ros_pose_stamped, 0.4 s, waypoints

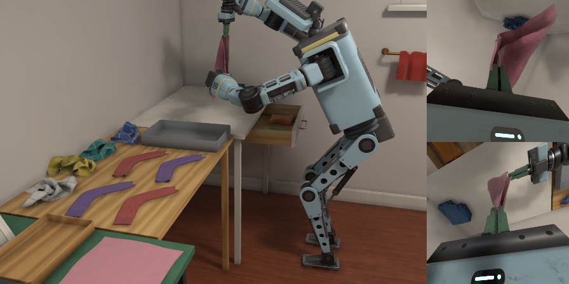R 597 -110 1207, 7 -1 -100, 17 99 1, 3. L 585 -39 1001, -1 -99 -14, 100 -1 1, 3. Base. Camera -17 2142 1489, 28 -89 -36, -96 -29 -2
right_pose: {position: {x: 0.5970, y: -0.1103, z: 1.2074}, orientation: {x: 0.083, y: 0.996, z: 0.000, w: 0.036}}
right_gripper: {position: 0.0030}
left_pose: {position: {x: 0.5848, y: -0.0392, z: 1.0006}, orientation: {x: 0.538, y: 0.528, z: -0.466, w: 0.462}}
left_gripper: {position: 0.0028}
base: {forward: 0.0000, left: 0.0000, turn_left: 0.000}

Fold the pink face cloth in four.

right_pose: {position: {x: 0.5966, y: -0.1185, z: 1.2040}, orientation: {x: -0.018, y: 0.999, z: 0.004, w: 0.040}}
right_gripper: {position: 0.0024}
left_pose: {position: {x: 0.5856, y: -0.0175, z: 1.0038}, orientation: {x: 0.567, y: 0.560, z: -0.430, w: 0.424}}
left_gripper: {position: 0.0000}
base: {forward: 0.0000, left: -0.0001, turn_left: 0.000}
